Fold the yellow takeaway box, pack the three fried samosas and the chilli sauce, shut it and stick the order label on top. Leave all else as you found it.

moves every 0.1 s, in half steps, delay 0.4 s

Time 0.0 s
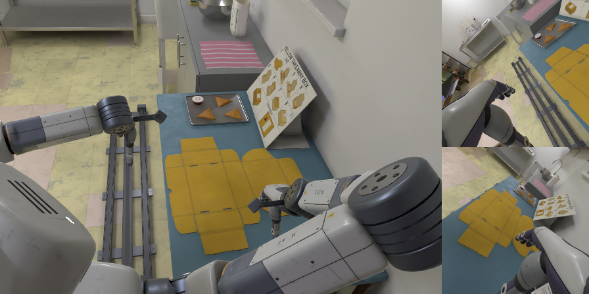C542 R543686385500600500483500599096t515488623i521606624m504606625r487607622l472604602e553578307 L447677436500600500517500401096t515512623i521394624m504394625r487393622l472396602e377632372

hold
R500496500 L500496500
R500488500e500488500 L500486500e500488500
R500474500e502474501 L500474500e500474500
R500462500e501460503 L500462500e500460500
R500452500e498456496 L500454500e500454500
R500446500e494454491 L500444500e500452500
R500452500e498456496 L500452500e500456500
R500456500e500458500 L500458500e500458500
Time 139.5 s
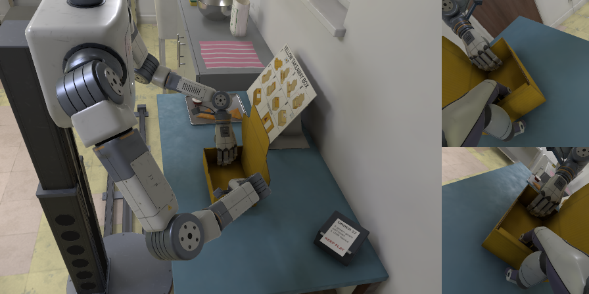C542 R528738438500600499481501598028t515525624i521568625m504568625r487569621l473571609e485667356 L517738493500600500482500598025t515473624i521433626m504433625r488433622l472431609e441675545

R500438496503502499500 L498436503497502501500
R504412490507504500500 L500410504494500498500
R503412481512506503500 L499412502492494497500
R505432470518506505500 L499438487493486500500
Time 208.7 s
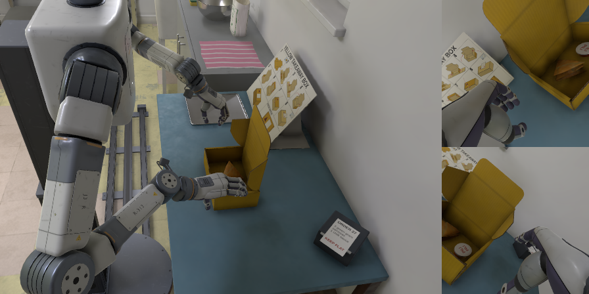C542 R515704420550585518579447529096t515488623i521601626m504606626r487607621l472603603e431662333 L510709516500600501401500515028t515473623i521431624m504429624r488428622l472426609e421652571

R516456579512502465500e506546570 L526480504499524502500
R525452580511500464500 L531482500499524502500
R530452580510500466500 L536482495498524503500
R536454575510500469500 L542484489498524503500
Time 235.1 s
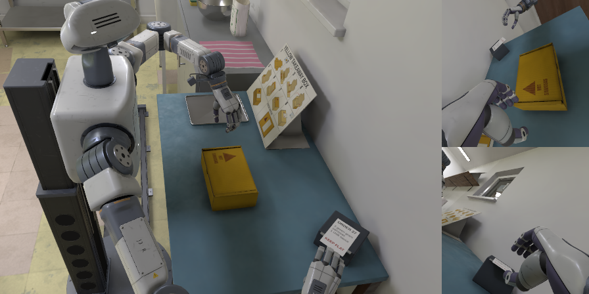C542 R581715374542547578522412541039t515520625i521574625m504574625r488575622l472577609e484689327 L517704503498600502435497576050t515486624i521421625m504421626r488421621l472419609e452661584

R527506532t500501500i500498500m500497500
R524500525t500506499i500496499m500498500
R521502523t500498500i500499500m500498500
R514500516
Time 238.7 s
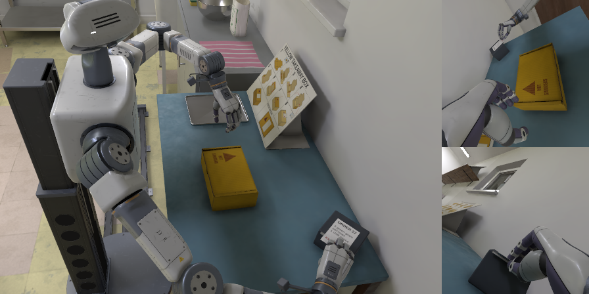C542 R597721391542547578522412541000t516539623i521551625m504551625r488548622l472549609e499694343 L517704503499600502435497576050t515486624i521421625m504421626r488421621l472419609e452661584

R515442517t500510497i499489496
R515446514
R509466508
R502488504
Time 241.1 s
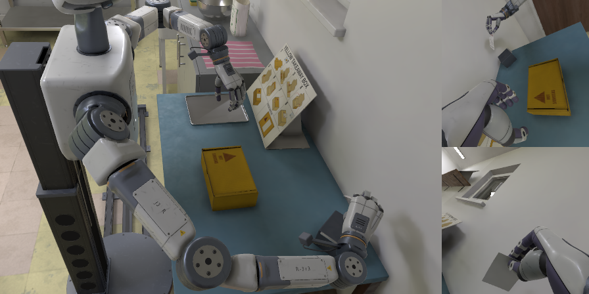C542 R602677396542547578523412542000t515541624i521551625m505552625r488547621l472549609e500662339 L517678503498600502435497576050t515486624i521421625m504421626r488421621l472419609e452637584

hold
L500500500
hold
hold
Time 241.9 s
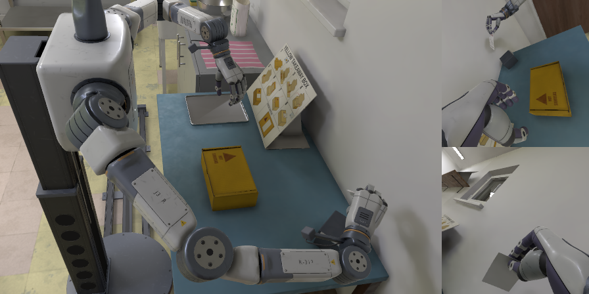C542 R602673396542547578523412542000t515541624i521551625m505552625r488547621l472549609e500657340 L517674503498600502435497576050t515486624i521421625m504421626r488421621l472419609e452631584

Re495530518
Re496530521
Re497530524
Re497528527
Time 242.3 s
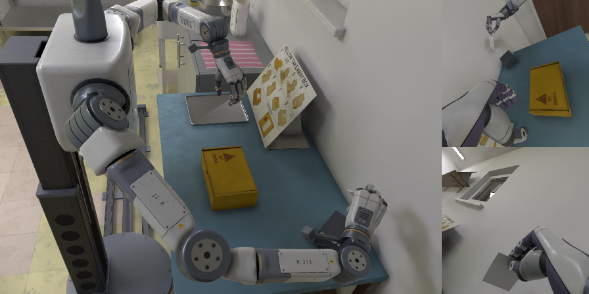C542 R602673396541547578522412542000t515541624i521551625m505552625r488547621l472549609e500662342 L517674503498600502435497576050t515486624i521421625m504421626r488421621l472419609e452631584

Re499528528
Re500528531
R494502506500502500500e491532525 L501502498500502500500t500493500i500507500m500508500r500507500l500508500
R466510528500508500500e451552502 L505512496500504500500t500488500i500512500m500512500r500512500l500512500
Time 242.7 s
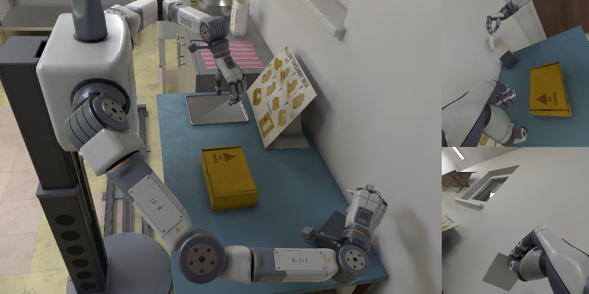C542 R602673396542547578522412542000t515541624i521551625m505552625r488547621l472549609e499668347 L517674503498600502435497576050t515486624i521421625m504421626r488421621l472419609e452631584

R437518550500516500500e414566483 L506524494500506500500t500496500i500505500m500504500r500506500l500505500
R418522562500520500500 L507530493500508500500t500492499i500503500m500502499r500505500l500504500
R413520566501522498500 L507530493500510500500t500498500i500503500m500503500r500502500l500502500
R414522569501520498500 L508532491500510500500t500497500
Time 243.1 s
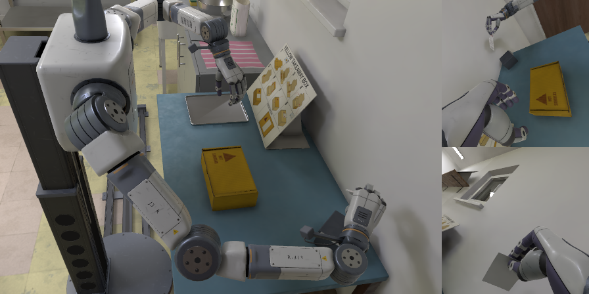C542 R599674398543548577524412541000t515541624i521551625m505552625r488547621l472549609e495676351 L518675502498600502436497577038t515480624i521426625m504427626r488427621l472425609e452632584

R414524573501520498500 L510534492500510500500t500497500m500501500
R416524570501520498500 L510534492500510500500t501484496i500508498m500504498
R413524570500522500500 L508532491500510500500t500497499i500502499m500502499
R414522569500522500500 L508532491501508498500t500503501i500499501m500500501
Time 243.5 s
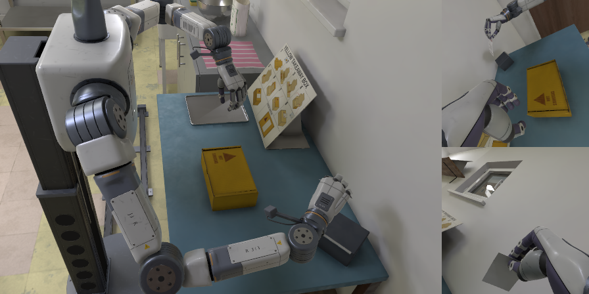C542 R582679412555548569530412537000t515541624i521551625m505552625r488547621l472549609e474687347 L519682500498600502442497581028t515475624i521432625m504432626r488432621l472430609e455635583

R413522570503520499500 L508532491500508500500i500496501
R417524568503520499500 L510532492500510500500m500499501
R417524568500520500500e449518520 L510532492500510500500
R416524570500520500500e446522532 L510534492500510500500
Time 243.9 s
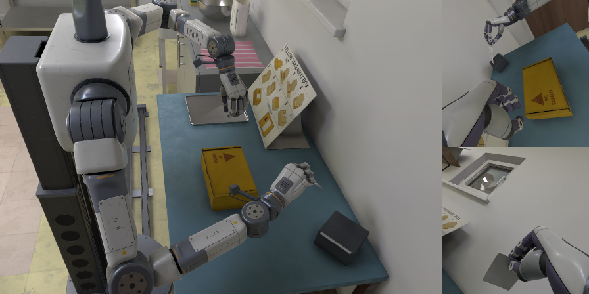C542 R565684426565548559535412532000t515541624i521551625m505552625r488547621l472549609e457692346 L521689499499600503447497585019t515469623i521435625m504434625r488432621l472430609e458638581

R416524570500522500500e431532561 L508532491500508500500
R416524570500522500500e413534585 L508532491500508500500
R416524570500520500500e406526592 L509532494498510499500
R420526567500520500500e416516584 L509532494498510499500
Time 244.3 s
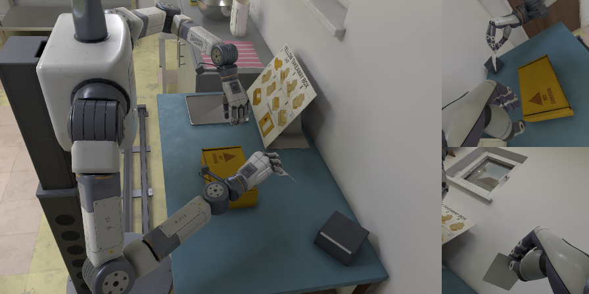C542 R547689440573547549539412526000t515541624i521551625m505552625r488547621l472549609e445697351 L523696497498600503453497588026t515474625i521433625m504433626r488432621l472430609e461641579

R427526563500520500500e443508561 L508532491500510500500
R448534545500514500500e475502532 L509532489501510498500
R471542527500506500500 L509532489500508500500
R490532512500502500500 L506522494500504500500
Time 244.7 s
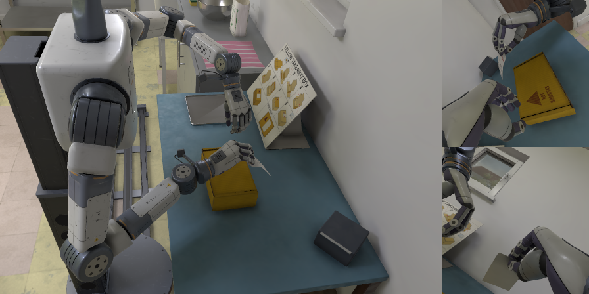C542 R530694454580547537543412519000t515541624i521551625m505552625r488547621l472549609e427702369 L525702495499600502460498591026t515474625i521433625m504433626r488432621l472430609e463645577

L504508498500502500500
hold
R500500500
hold
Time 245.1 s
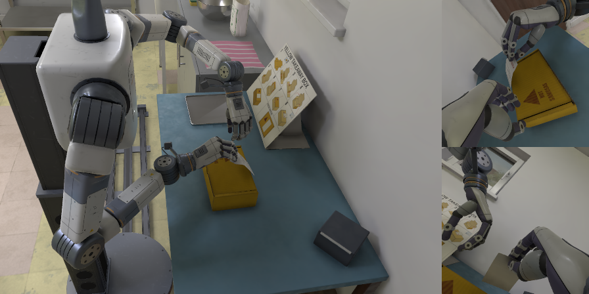C542 R522701460583547531544412516000t515541624i521551625m505552625r488547621l472549609e424703373 L526709493499600502465497594026t515474625i521433625m504433626r488432621l472430609e466648575

R497508501t501509497i499491497m500495497
R493524503
R488536504
R485538502
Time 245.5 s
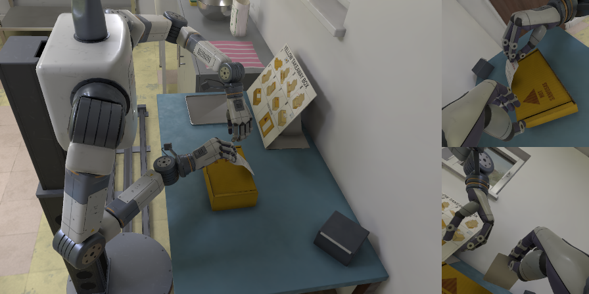C542 R522701461583547531544412516000t515541624i521551625m505552625r488547621l472549609e425703373 L526709494499600502465497594026t515474625i521433625m504433626r488432621l472430609e466648575

R481536497
R479538496
R482534495 L505504482
R488522497 L512514444
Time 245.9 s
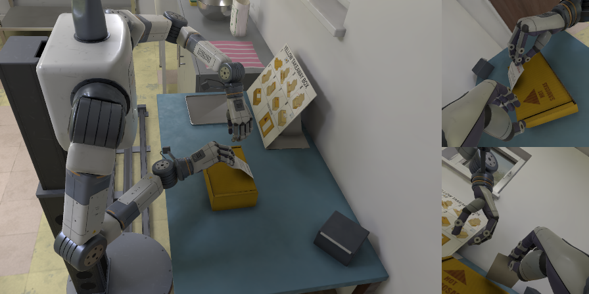C542 R520707461583547531544412516000t515540624i521551626m504552624r488547621l472549609e426703371 L526709494499600502465497594026t515474625i521433625m504433626r488432621l472430609e466648575

R494512498 L521522411e563526450
R497510498 L525524397e570528438
R498510499 L525526400e565530435
R496510500 L521530402
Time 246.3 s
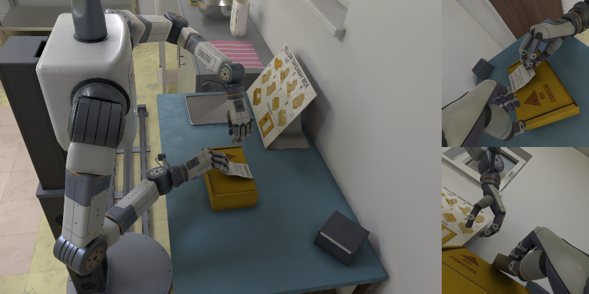C542 R517713461583547531544412516000t515540624i521551626m504552624r488547621l472549609e427702369 L527709491499600502465497594026t515474625i521433625m504433626r488432621l472430609e467648574

R496510500 L518532424
R496510500 L509532456
R497512501 L503530483
R496512502 L499526497
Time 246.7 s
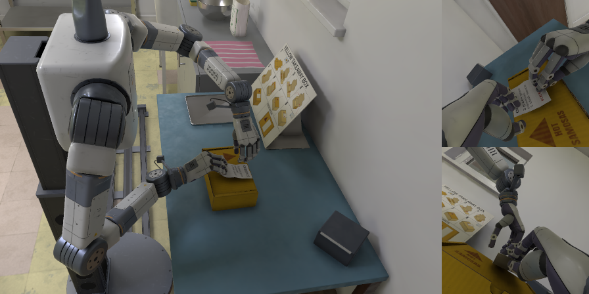C542 R516715460583547531544412516000t515540624i521551626m504552624r488547621l472549609e427702368 L533715468499600503465497594026t515474625i521433625m504433626r488432621l472430609e483656558

R497510501i499490496m500498499 L499520502
L498518503
Li500499501m500497501
Lm500496501
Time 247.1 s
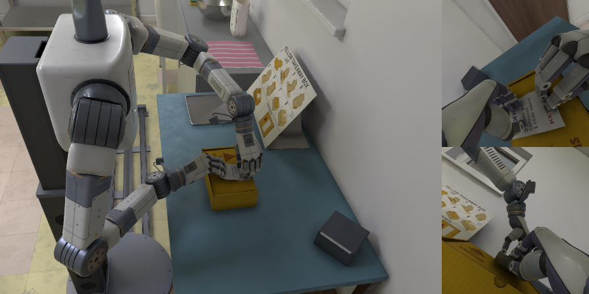C542 R515718460583547531544412516000t515540624i521551626m505550623r488547621l472549609e427702368 L534721461499600502465498594024t515474625i521433625m504435625r488432621l472430609e486660553

Li500498501
Lm501496501
Li500497501
Lt500499500m500496502
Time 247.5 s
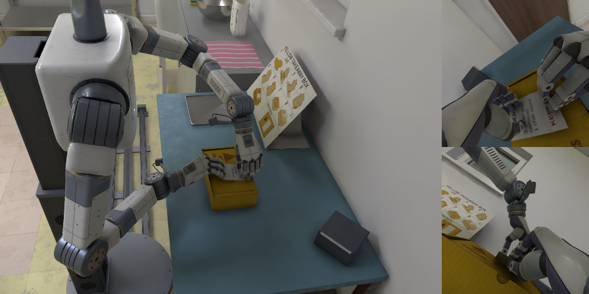C542 R515718460583547531544412516000t515540624i520551626m504550624r488547621l472549609e428702368 L534721461500600502465498594024t515474625i521434625m504435624r488432621l472430609e486660553

R503500499 Lm500496502
Li500496501
Rt501511496m500499500
hold
Lt500499499i500495501
Rt501508497i500492497m500499500
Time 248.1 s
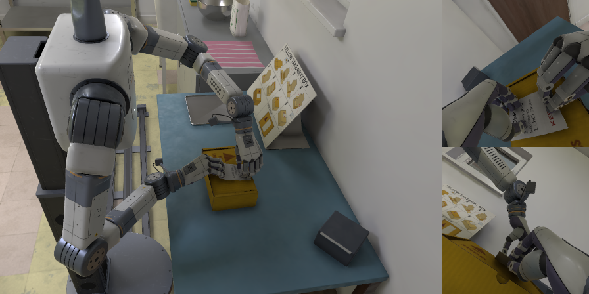C542 R515718460583547531544412516000t515540624i520551626m504550624r488547621l472549609e428702368 L534721461500600501465499594025t515474625i521434625m504433625r488432621l472430609e486660553

R503500499t500503499i500497499 Lm499496502
Rt500499500i500501500m500501500r500501500l500501500 Li500495502
R503498499t500497500i500503500m500503500r500503500l500503500 Lt500501501i500494502m499496503
Rt500495500i500508501m500506500r500506500l500505500
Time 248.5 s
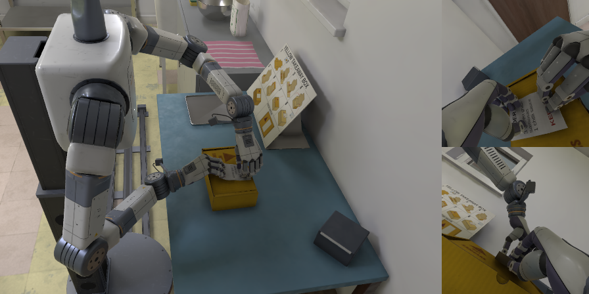C542 R515718460583547531544412516000t515540624i520551626m504551624r488547621l472549609e428702368 L534721461500600501465499594025t515474624i521434625m504433625r488432621l472430609e486660553

R503498499t500492500i500511500m500509501r500511500l501510500 Lm500495503
R500500500t499492500i500508500r500508500l500512500 L500518504i501493501
R489500498t499493500m500505501r499509501l500508500
R479498496t499495500l500506500
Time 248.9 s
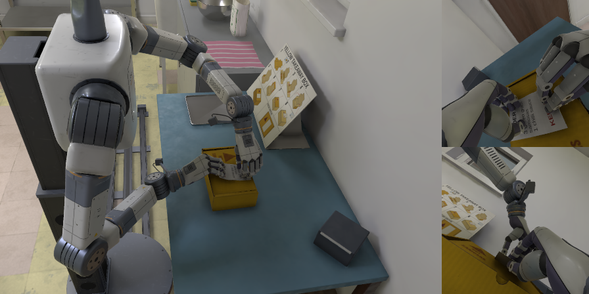C542 R515718460583547531544411516000t515538624i520553626m504552624r488548621l472550609e427702368 L534721461500600501465499594025t515474624i521434625m504433625r488432621l472430609e485660553

R471498494 Li500494501
R467498496i500499500r500502500
R463498498t503501500
R463496498t504502500 Lm499493502
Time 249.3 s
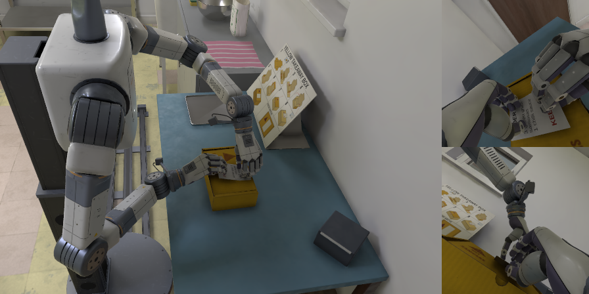C542 R514718460583546531544411516018t514528624i521562626m504561625r488559621l473562609e427702367 L534721461500600501465499594026t515474625i521432625m504434625r488432621l472430609e485660553

R470498495t502505500
R479500496t500505500e480490494 Li500498501
R488500497 Li500499501
Li500499501
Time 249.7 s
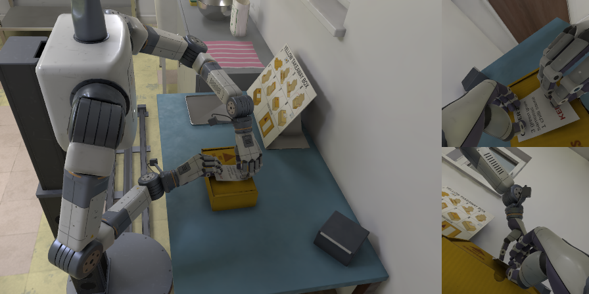C542 R508717459583546531543411516019t514527624i520561626m504561625r488562622l473564609e423700365 L534721461500600501465499594027t515474625i521430626m504433626r488432621l472430609e485660553

Li499500501
Li499500500
Li499500500
Li499500500m500497502
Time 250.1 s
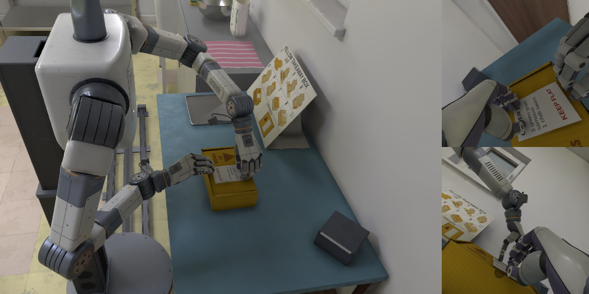C542 R503716458583547531544412516014t515532624i520561626m504561625r488562622l473564609e420699364 L534720461500600501465499594028t515474625i521430626m504432625r488432621l472430609e485660553

Li499501500m500497502
R503502502
Li499501499m500497501
Lm501497501
Li500501499
Li500502500
Lm500498502
R497506493 L500512507t499500500
R487514480 L499502509
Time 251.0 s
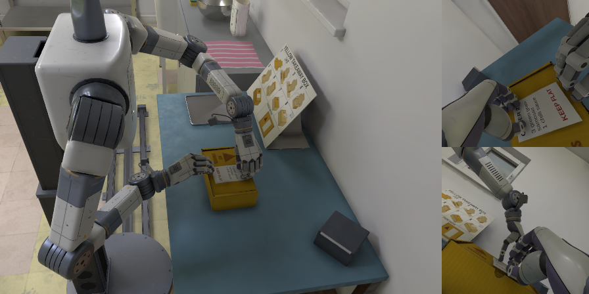C542 R503717458583547531544412516014t515532624i520561626m504561625r488562622l473564609e421699364 L534721461500600501465499594027t516474625i521432625m504432625r488432621l472430609e485660553

R480524471 L493494507
R482532472 L480490502m499500501
R488538481 L473492495i500499500
R498542492 L473500495m500503499
R507538500 L482510498
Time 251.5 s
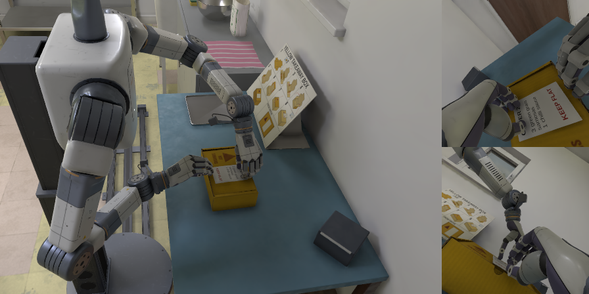C542 R502718455583547531544412516014t515532624i520561626m504561625r488562622l473564609e420698361 L534720461500600502465498594027t515474625i521433625m504430626r488432621l472430609e485660553

R512526503 L493518500m500502499
R511514502 L491516499
L477512495
R504504500 L464512494
